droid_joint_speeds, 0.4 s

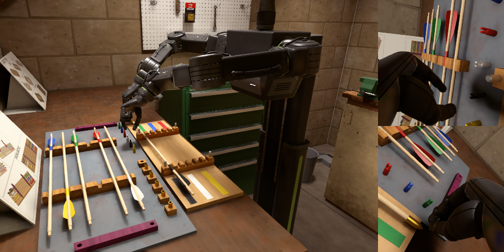R joints 101 74 -119 121 49 -51 64, 487 -304 81, -1 1 -100, 100 2 -1, 0, tips 13 35 104, 20 42 105, 5 41 105, -8 34 53, -18 33 48. L joints 86 -2 -103 84 41 -81 57, 545 -98 85, 24 44 -86, -87 49 0, 11, tips 13 -23 104, 13 -55 105, 5 -36 62, -8 -33 56, -17 -33 50. Torso joints 783. Base. Camera 738 811 445, -40 -84 -36, -91 42 1

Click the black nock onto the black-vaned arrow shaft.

[0.00, 0.03, -0.01, -0.02, 0.02, 0.04, -0.04, 0.99, -0.001, -0.001, 0.002, 0.002, 0.004, 0.002, 0.000, 0.003, 0.001, 0.000, 0.000, -0.003, -0.001, 0.003, -0.004, -0.01, -0.05, 0.00, -0.06, 0.01, 0.00, -0.01, 0.87, 0.000, 0.000, 0.000, 0.000, 0.000, 0.000, 0.000, 0.000, 0.000, 0.000, 0.000, 0.000, 0.000, 0.000, 0.000, 0.000, 0.000, 0.003, 0.001]
